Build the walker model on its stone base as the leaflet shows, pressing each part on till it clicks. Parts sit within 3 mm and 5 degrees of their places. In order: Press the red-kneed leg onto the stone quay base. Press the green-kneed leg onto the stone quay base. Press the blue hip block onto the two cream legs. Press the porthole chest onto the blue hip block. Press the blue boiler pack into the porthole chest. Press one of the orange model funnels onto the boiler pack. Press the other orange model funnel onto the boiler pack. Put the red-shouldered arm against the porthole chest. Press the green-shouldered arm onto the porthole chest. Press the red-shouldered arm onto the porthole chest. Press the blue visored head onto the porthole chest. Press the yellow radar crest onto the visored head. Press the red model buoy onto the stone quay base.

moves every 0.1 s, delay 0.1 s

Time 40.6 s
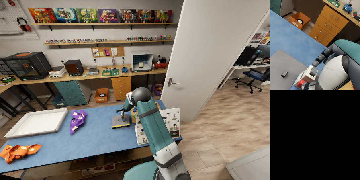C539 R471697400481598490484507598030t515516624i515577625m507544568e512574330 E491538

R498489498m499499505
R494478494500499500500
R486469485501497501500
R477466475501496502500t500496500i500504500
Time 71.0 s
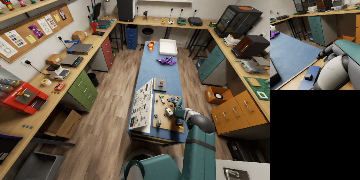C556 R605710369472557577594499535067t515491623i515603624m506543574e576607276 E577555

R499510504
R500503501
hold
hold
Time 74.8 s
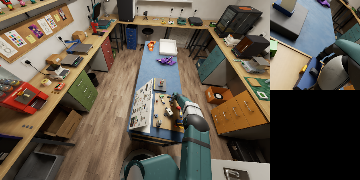C556 R604715372494600503543500590053t515501624i515595625m506543570e574609277 E577555

hold
R500500500
hold
Rt500503500i501497501
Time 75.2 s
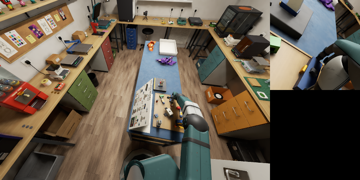C556 R604715372498600501538500593053t515501624i515594625m506543570e573610277 E577555

Rt500501500i500499500
Rt500499500i500501500
Rt500497500i500503500
Rt500495500i500505500
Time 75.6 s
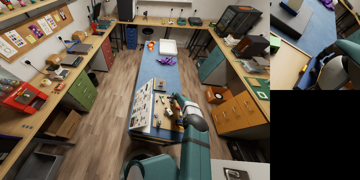C556 R604715372498600501538500592054t515500624i515595625m506543570e573610277 E577555

Rt500491499i500508499m500500502
Ri500505499m500500503
Rm500500503
Rm500500502
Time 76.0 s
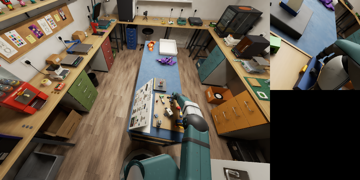C556 R604715372498600501538500592066t515492624i515603624m506543572e573610277 E577555

hold
Rm500500501
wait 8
R500488497
R499475491502502501500
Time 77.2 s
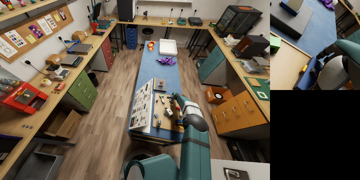C556 R604715372498600501538500592068t515491623i515603624m506543574e573610277 E577555

R496467479506509504500
R493467466509515509500t501508501i500492501
R492470458512520512500t500516501i500484501
R491475455514521513500t500515501i500485501
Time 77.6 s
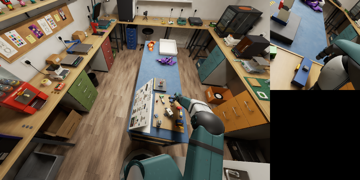C556 R602701363491599512552495585062t515494624i515599625m506543574e573591274 E577555

R489481454515521514500t500512500i500487500
R488485453515521515500t500503500i500497500
R488488453516521516500t500504500i500496500m500500498
R488491455516520516500m500501500
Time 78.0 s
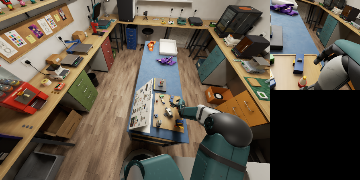C556 R598693344479590538576491564042t515507624i515585625m506543574e572573266 E577555

R487495458515518516500t500504500i500496500m500500499
R487499463514515514500i500499500m500500501
R489505472512511511500i500497500
R490511481508507508500t500499500i499500500m500500501
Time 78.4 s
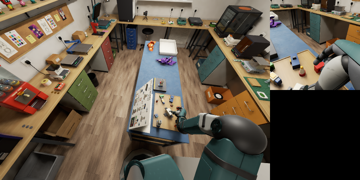C556 R592690329474574562591497542037t515511624i515582625m506543573e573568262 E577555

R493509491504503505500t500501500i500501500
R497504497i500501500
Rt500501500
R500500500500500500500
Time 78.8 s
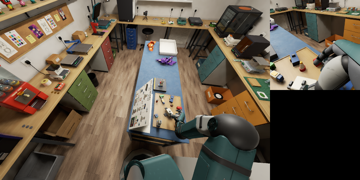C556 R590693325473569567592500538036t515511624i515582625m506543574e573572264 E577555

R500502501
R498510504500499500500
R496518508
R496524511500498500500
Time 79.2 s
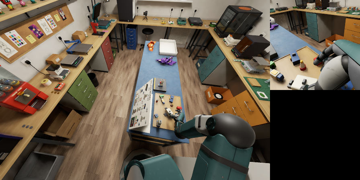C556 R590695327472569566592500539036t515512624i515582625m506543574e573573265 E577555

R496525512500498500500
R496522509
R497516506500499500500
R498509503
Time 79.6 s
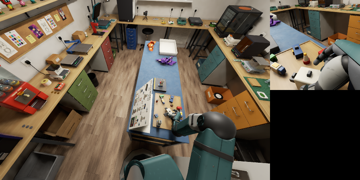C556 R588705331470569566591500541036t515512624i515582625m506543574e573583270 E577555

hold
hold
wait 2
Rt500504500i500495500
hold
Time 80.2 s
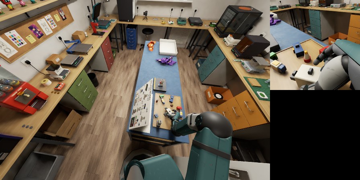C556 R588706331470569566591500541036t515512624i515582625m506543574e573585271 E577555

Rt500504500i500495500
Rt500504500i500495500
Rt500504500i500495500
Rt500504500i500495500
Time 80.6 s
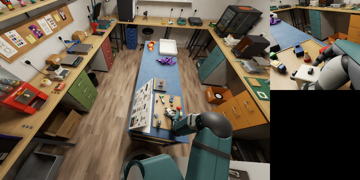C556 R588706331470569566591500541028t515516624i515576625m506543574e573585271 E577555

Rt500504500i500495500
Rt500504500i500499500
Rt500504500
Rt500501499i500496499
Rt500502499i500495499m500500498
Rm500500497
Rt500503500
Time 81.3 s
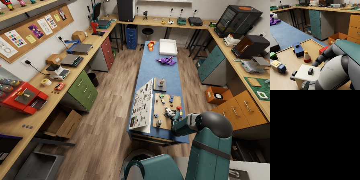C556 R588706331470569566591500541023t515520624i515572625m506544572e573585271 E577555

Rm500500498
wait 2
R502498499
R505497499500501500500
R512497498500502500500
